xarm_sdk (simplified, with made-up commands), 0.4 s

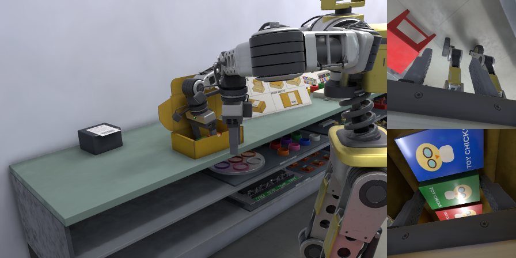R 454 -134 21, -14 -15 -98, 73 -68 0, 87. L 320 200 137, 0 0 -100, 0 -100 0, 60. Base. Camera 230 1113 487, 20 -93 -31, -98 -19 -7
right.set_servo_cartesian([453.6, -134.2, 20.6, 180.0, 12.0, 47.2])
right.set_gripper_position(670)
left.set_servo_cartesian([320.2, 200.3, 137.2, -180.0, -0.1, 0.0])
left.set_gripper_position(462)
base.move(0.0, 0.0, 0.0)

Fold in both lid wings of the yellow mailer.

right.set_servo_cartesian([453.4, -134.0, 53.1, 180.0, 12.0, 47.2])
left.set_servo_cartesian([320.2, 200.2, 137.3, -180.0, -0.1, 0.0])
